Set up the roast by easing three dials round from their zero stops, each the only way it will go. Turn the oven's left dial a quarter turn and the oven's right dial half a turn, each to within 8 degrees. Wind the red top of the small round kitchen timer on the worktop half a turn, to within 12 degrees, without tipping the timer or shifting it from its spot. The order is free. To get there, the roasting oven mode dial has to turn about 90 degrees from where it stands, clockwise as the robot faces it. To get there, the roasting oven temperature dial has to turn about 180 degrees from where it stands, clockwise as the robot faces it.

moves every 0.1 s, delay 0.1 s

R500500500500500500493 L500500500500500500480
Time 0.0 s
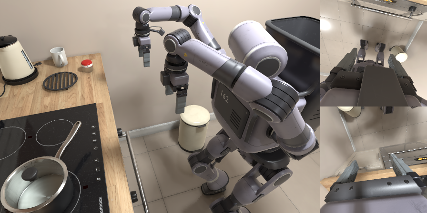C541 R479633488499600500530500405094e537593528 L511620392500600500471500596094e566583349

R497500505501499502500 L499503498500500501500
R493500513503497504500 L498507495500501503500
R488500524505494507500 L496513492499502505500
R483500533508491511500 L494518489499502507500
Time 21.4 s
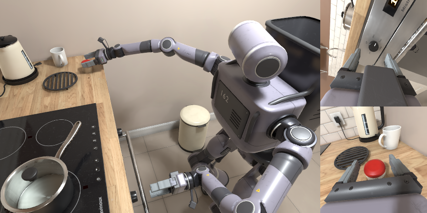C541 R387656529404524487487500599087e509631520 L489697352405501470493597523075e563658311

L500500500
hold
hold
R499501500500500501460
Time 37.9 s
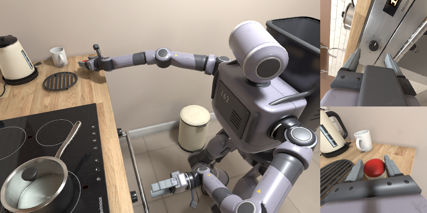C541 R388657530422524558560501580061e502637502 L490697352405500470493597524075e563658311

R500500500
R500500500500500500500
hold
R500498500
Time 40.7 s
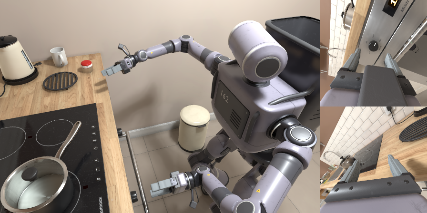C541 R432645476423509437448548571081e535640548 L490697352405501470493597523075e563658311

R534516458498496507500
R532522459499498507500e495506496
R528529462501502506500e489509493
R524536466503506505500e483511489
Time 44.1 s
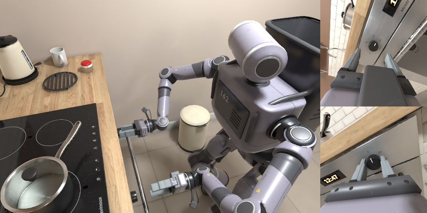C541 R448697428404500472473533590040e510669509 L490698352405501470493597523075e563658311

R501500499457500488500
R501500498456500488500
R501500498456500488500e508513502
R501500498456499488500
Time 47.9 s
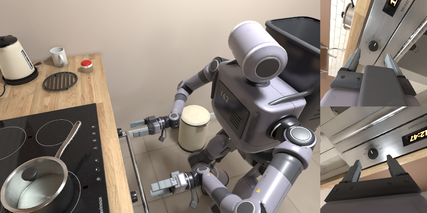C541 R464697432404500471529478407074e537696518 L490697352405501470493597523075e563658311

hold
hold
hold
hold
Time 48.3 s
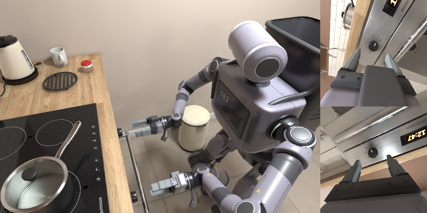C541 R466697433404500471529478407074e538696519 L490697352405501470493597523075e563658311

hold
R500500500
hold
hold
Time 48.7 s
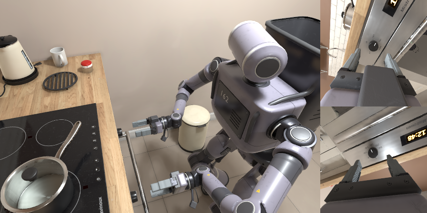C541 R466697433404500471529478407074e538696519 L490698352405501470493597523075e563658311

hold
hold
hold
hold
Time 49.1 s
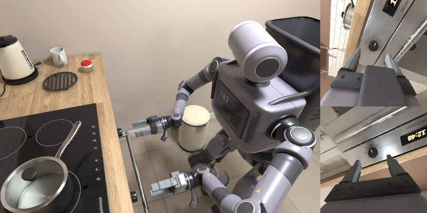C541 R466697433404500471529478407074e538696519 L490698352405501470493597523075e563658311

hold
hold
hold
hold
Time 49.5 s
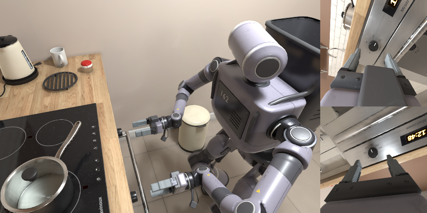C541 R466697433404500471529478407074e538696519 L490698352405501470493597523075e563658311

done
